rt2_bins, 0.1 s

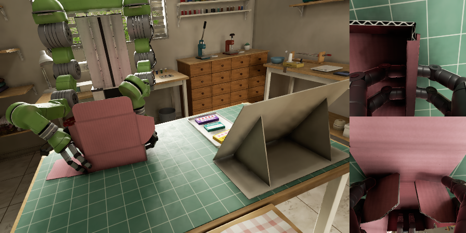R 501 -114 27, -1 57 -82, -100 -3 0, 104, tips 18 -59 146, 18 61 146, -18 81 142, -18 -79 143. L 507 99 15, 0 0 -100, 4 100 0, 5, tips 19 13 128, 18 -8 126, -18 -8 126, -18 13 129. Base. Camera 1206 88 453, -89 19 -41, 25 96 -9

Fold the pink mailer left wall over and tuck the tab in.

0 128 128 128 128 128 128 46 128 128 128 128 128 128 128 128 128 128 128 128 128 128 128 128 128 128 255 128 134 131 128 124 130 128 124 130 128 139 136 128 128 128
